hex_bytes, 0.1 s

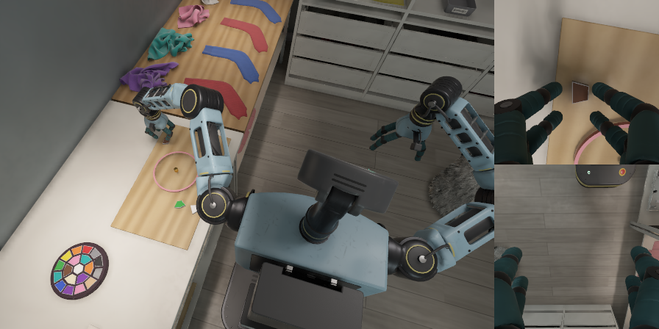R 465 700 475, 0 100 0, -96 0 28, 112, tips 19 -66 131, 19 66 131, -19 66 131, -19 -66 131. L -330 948 699, 1 100 10, 99 0 -13, 31, tips 19 24 131, 19 -23 131, -19 -24 131, -19 23 131. Base. Camera 1791, 2 86 50, 100 -2 0

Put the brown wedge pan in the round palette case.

800800800800800800000800800800800800800800800800800800800804800834800800800B90800800800800800800800800800800800800800800800
